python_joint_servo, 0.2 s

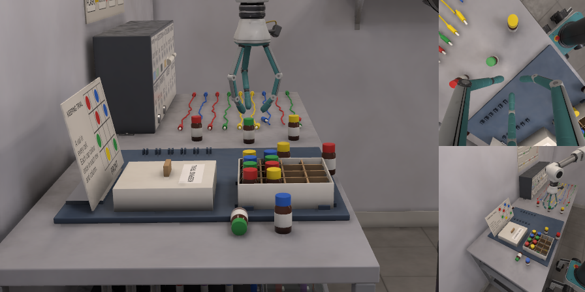R joints 122 46 -122 108 -76 73 127, 486 -159 106, 2 1 -100, -31 95 0, 42, tips 0 -28 199, 24 14 199, -24 14 199. Torso joints 287. Base. Camera 412 1347 403, 10 -96 -25, -100 -9 -2
arm.servo_j([2.134, 0.799, -2.124, 1.889, -1.331, 1.275, 2.218])
arm.gripper.move(0.042)
arm.move_thumb(0.000, -0.028, 0.199)
arm.move_index(0.024, 0.014, 0.199)
arm.move_middle(-0.024, 0.014, 0.199)
torso.move(0.287)
base.move(0.000, 0.000, 0.000)

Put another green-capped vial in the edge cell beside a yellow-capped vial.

arm.servo_j([2.144, 0.910, -2.158, 1.853, -1.344, 1.309, 2.078])
arm.move_middle(-0.025, 0.014, 0.199)
